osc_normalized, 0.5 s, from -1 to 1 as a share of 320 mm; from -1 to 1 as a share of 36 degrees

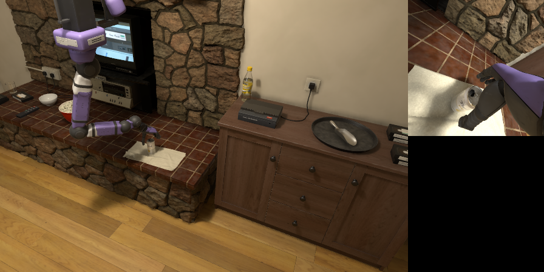R 296 -112 112, 0 0 -100, 97 -23 0, 93, tips 15 -10 122, 21 103 119, 4 105 123, -12 106 120, -28 101 98. Base. Camera -982 -1120 1241, 75 35 -56, 44 -90 3

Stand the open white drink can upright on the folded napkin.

[-0.002, 0.004, 0.278, 0.007, -0.007, -0.199, -1.00, 0.000, 0.000, 0.000, 0.000, 0.000, 0.000, 0.000, 0.000, 0.000, 0.000, 0.000, 0.000, 0.000, 0.000, 0.000, 0.000, 0.000, 0.000]
